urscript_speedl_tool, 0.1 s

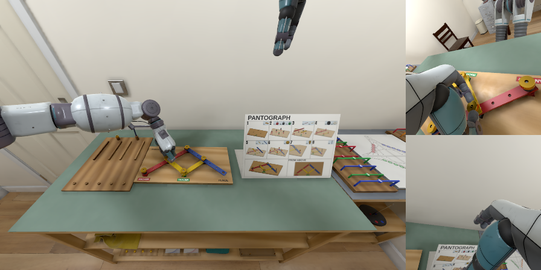R 208 42 433, 0 100 0, 45 0 89, 119, tips 21 -14 152, 30 130 154, 6 130 155. L -175 528 459, 1 100 2, -72 -1 69, 9, tips 25 -37 133, 27 -76 135, 8 -56 78. Base. Camera 570, 0 63 77, 100 0 0

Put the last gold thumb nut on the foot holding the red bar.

speedl(in_tool([0.000, 0.000, 0.000, 0.00, 0.00, 0.00]), a=5) # right
rq_move(0) # right
set_thumb([0.000, 0.000, 0.000]) # right
set_index([0.000, 0.000, 0.000]) # right
set_middle([0.000, 0.000, 0.000]) # right
speedl(in_tool([0.005, -0.010, 0.000, -0.01, 0.01, 1.78]), a=5) # left
rq_move(255) # left
set_thumb([0.000, 0.000, 0.000]) # left
set_index([0.000, 0.000, 0.000]) # left
set_middle([0.000, 0.000, 0.000]) # left
set_base([0.000, 0.000, 0.00])
